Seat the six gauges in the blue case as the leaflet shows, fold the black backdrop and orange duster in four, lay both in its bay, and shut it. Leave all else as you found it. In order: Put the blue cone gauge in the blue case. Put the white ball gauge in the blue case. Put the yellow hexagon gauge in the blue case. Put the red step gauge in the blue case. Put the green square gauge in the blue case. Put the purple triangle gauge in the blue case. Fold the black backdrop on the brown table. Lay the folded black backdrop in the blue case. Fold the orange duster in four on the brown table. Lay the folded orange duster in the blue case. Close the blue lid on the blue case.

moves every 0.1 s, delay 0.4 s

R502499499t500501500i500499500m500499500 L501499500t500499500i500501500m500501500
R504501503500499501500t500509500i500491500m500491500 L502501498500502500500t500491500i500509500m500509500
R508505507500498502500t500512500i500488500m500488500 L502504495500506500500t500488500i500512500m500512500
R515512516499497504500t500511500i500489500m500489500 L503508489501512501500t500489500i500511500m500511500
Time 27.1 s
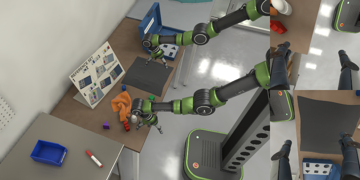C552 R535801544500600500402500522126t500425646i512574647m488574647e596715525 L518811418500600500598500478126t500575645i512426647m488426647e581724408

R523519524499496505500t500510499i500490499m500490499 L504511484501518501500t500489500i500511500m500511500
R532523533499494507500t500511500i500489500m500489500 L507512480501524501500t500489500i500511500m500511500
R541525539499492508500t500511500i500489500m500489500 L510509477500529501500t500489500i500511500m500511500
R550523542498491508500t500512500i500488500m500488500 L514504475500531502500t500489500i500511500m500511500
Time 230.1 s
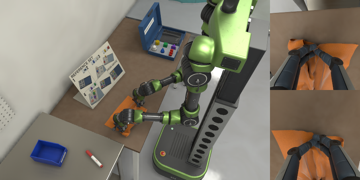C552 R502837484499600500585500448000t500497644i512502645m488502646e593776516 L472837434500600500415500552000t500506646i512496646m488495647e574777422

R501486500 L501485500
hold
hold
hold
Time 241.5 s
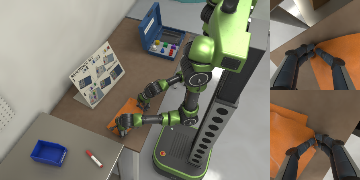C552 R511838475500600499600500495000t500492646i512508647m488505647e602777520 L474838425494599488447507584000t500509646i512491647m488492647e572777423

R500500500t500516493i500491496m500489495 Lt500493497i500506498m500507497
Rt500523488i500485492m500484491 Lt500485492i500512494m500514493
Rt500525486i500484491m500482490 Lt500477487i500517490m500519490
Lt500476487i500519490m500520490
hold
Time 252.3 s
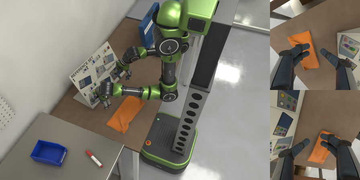C552 R476799514500600500600500492028t500477645i512522646m488522646e572754547 L448799456500600500436500577028t500523645i512478647m488478647e544754448

hold
hold
hold
hold
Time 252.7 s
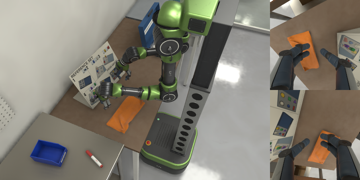C552 R475799514500600500600500492028t500477645i512522646m488522646e571754547 L447799457500600500436500577028t500523645i512478647m488478647e544754448

hold
R500501500500504500500t500495500i500505500m500505500 L502501501500504501500t500504500i500496500m500496500
R500503499499509500500t500492500i500508500m500508500 L505502502499509502500t500508500i500492500m500492500
R499506498498517500500 L509505504499517503500
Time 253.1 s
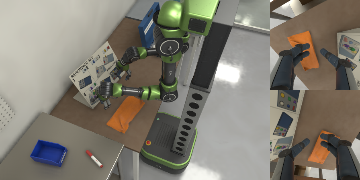C552 R476799514500600500600500492028t500477645i512522646m488522646e572754547 L447799457500600500436500577028t500523645i512478647m488478647e544754448

R497508497497524500500 L511507505498524504500
R496511496497530499500 L512509506498529504500t500502500
R494512496497533499500 L513510507497533505500
R493513495497534498500 L513511508497534505500
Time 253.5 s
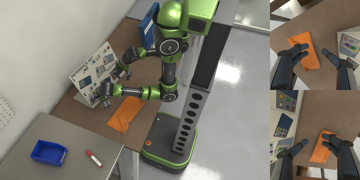C552 R475800514500600499599500486039t500472645i512527646m488527646e571754547 L448800457499600500441500581037t500528645i512473647m488473647e544754448

R494513495497535498500 L514511507496535505500
R494513495497535497500 L514511507496535505500
R493514495497535497500 L514511507495535505500
R493515495496535497500 L514512507494534505500
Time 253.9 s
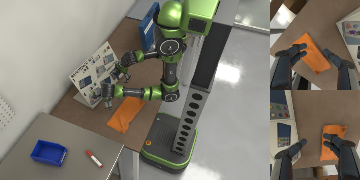C552 R473804512500600495585497448044t500469645i512530646m488530646e565754544 L452803459492600497478501598044t500531645i512470647m488470647e547753448

R492515495496535497500 L514512507493534504500
R492514495497535496500 L513512507493534504500
R492514495497535495500 L513512506493534504500
R493513495497535495500 L513512505492534504500
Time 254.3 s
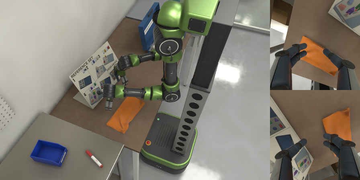C552 R471809510501600491561492421044t500469645i512530646m488530646e559752541 L456807461485599497515506599044t500531645i512470647m488470647e548753448

R493513495497534495500 L513512505492534504500
R493512494497534495500 L513511505491534504500
R494512494497534494500 L514510504491534504500
R495511494497535494500 L514509503491534504500
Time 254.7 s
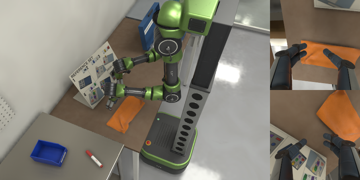C552 R468814508501599486522487403044t500469645i512530646m488530646e550750537 L460812464478598495552515584044t500531645i512470647m488470647e549753447

R495510494498535494500 L514509502491534504500
R496509494498535494500 L514508502490533503500
R497508494498534493500 L514507501489533503500
R498507494498534493500 L514506500489533503500
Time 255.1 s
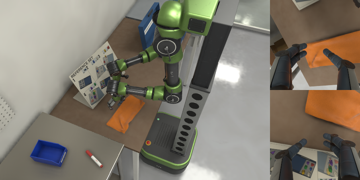C552 R465819506500598482475483405044t500469645i512530646m488530646e538745533 L464816465471596496583528549044t500531645i512470647m488470647e551753445

R499505493499534493500 L514506499490534502500
R500504492499535493500 L514505499490534502500
R501503492499535492500 L515504498489534501500
R502502492499535492500 L515503498489533502500
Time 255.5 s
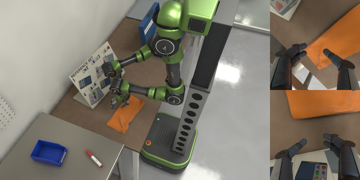C552 R463822503500598480441484421044t500469645i512530646m488530646e531741531 L468819465466594497593534514044t500531645i512470647m488470647e553752442

R502500491500534492500 L515503498489533501500
R502500491501534492500 L514503498490533501500
R503499490501534492500 L514502497490534500500
R504499490501534492500 L514502497490534500500
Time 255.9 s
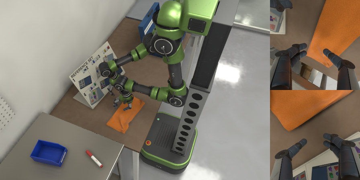C552 R463824501500598479413490452044t500469645i512530646m488530646e524736530 L473820465463593500589535472044t500531645i512470647m488470647e557751439

R505498490501534491500 L514502497490534500500
R505498489501534491500 L513502497490534500500
R505498489502534491500 L513501497490534500500
R504498488502534491500 L512501497490534500500
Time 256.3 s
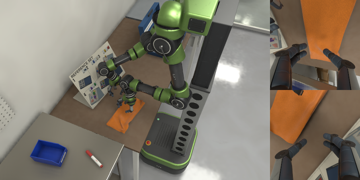C552 R464824497501598481400501496044t500469645i512530646m488530646e520734531 L478822464464593504566529431044t500531645i512470647m488470647e561749432

R505498488503534491500 L512501497491533500500
R505498488503534491500 L511501497491533500500
R505498488503534491500 L511501498491534500500
R504498487503534490500 L511501498492534500500
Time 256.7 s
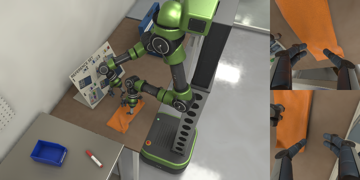C552 R465824492504598482408511537044t500469645i512530646m488530646e521735532 L482822463466594508532519407044t500531645i512470647m488470647e563747426

R504499487503534490500 L510501498492534500500
R504499487504533490500 L510501498493533500500
R504499487505533491500 L509501498494530500500
R504499486505533491500 L507501499496524501500
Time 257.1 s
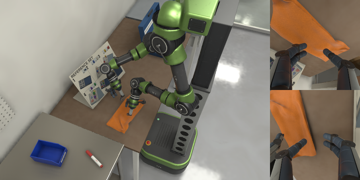C552 R466824489508598484428517567044t500469645i512530646m488530646e524737533 L485823462470595510498510401044t500531645i512470647m488470647e565745421

R504500486505534491500 L505500499497517501500
R504500486506534491500 L503499500498510501500
R503500487506534491500
R503500486506533492500
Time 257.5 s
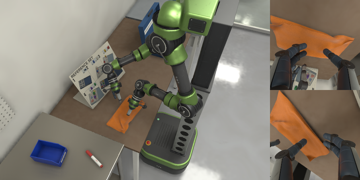C552 R467823483514598485467519593044t500469645i512530646m488530646e530741534 L488824461476596513457502410044t500531645i512470647m488470647e569741414

R503500486507533492500
R503500487507531492500
R503500488506529493500
R503500491505523495500
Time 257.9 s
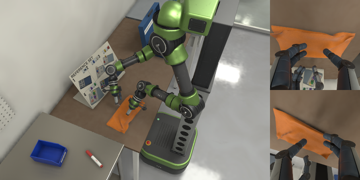C552 R468824478519597486509513599044t500469645i512530646m488530646e535743533 L489824461476596514449500414044t500531645i512470647m488470647e569740413

R502499493504517496500
hold
R501500499501504499500
R501500500
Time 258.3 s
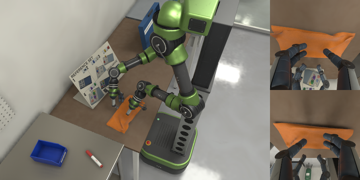C552 R469824474523596486543503590044t500469645i512530646m488530646e538745532 L489824461476596514449500414044t500531645i512470647m488470647e569740412

hold
hold
R503505501501501502500 L501506501499501498500
R504513502502502504500 L500514502498502496500
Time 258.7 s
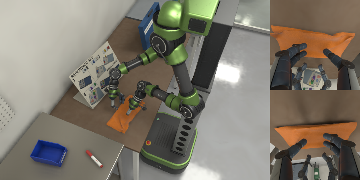C552 R469824473524596486550500586044t500469645i512530646m488530646e539745532 L489824461476596514450500414044t500531645i512470647m488470647e569740412

R505521502504502506500 L499521503496502494500
R505525503504503507500 L499525504496502493500
R504525503503502506500 L499525503497502495500
R502522502502501504500 L500522502498502497500
R501519501 L501519501
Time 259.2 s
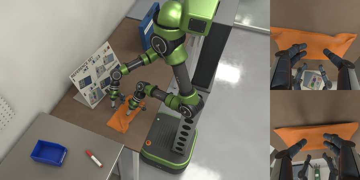C552 R469828473520597488552500586044t500469645i512530646m488530646e540746532 L489828461480597512448500415044t500531645i512470647m488470647e568742415

R501516500 L501516501
R501511500 L502511500
hold
hold
